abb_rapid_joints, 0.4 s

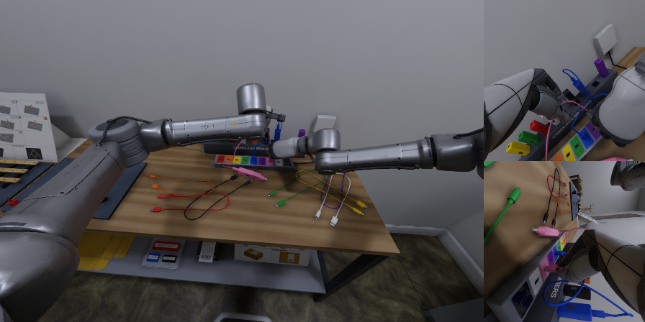R joints 80 57 -103 103 49 2 -20, 712 -79 76, 67 25 -69, -28 96 8, 0, tips 17 41 135, 18 57 136, 7 48 67, -11 47 60. L joints 76 32 -68 100 38 -75 70, 729 -38 176, 17 -4 -98, -95 26 -17, 0, tips 19 -46 122, 20 -56 124, 7 -48 68, -11 -47 60. Torso joints 653. Base. Head 4 42. Camera 140 5 558, 74 6 -68, 7 -100 0
T_ROB_R: MoveAbsJ [80.3,56.7,-102.5,103.4,48.6,1.7,-19.7], vmax, fine, tool0;
T_ROB_R: g_MoveTo 0.0;
T_ROB_R: Set_thumb [16.9,40.9,134.6];
T_ROB_R: Set_index [17.7,56.9,135.9];
T_ROB_R: Set_middle [7.0,48.4,67.2];
T_ROB_R: Set_ring [-10.9,47.1,59.7];
T_ROB_L: MoveAbsJ [76.0,32.1,-67.7,99.7,38.0,-74.9,70.4], vmax, fine, tool0;
T_ROB_L: g_MoveTo 0.0;
T_ROB_L: Set_thumb [18.9,-45.9,122.2];
T_ROB_L: Set_index [19.5,-55.7,124.2];
T_ROB_L: Set_middle [7.2,-48.4,67.9];
T_ROB_L: Set_ring [-10.7,-47.1,60.3];
Set_torso [653.2];
Set_base [0.0,0.0,0.0];
Set_head [4.3,42.2];

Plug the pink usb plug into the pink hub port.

T_ROB_R: MoveAbsJ [80.0,56.4,-102.5,102.9,48.5,1.8,-19.9], vmax, fine, tool0;
T_ROB_R: g_MoveTo 0.3;
T_ROB_R: Set_thumb [18.9,59.0,128.1];
T_ROB_R: Set_index [20.7,39.9,128.4];
T_ROB_R: Set_middle [6.9,48.4,67.6];
T_ROB_R: Set_ring [-10.9,46.7,60.1];
T_ROB_L: MoveAbsJ [76.0,32.1,-67.8,99.6,38.0,-74.8,70.3], vmax, fine, tool0;
T_ROB_L: Set_thumb [20.7,-62.1,114.7];
T_ROB_L: Set_index [23.5,-39.0,113.5];
T_ROB_L: Set_middle [7.1,-48.4,68.6];
T_ROB_L: Set_ring [-10.6,-47.1,60.2];
Set_head [4.2,42.2];
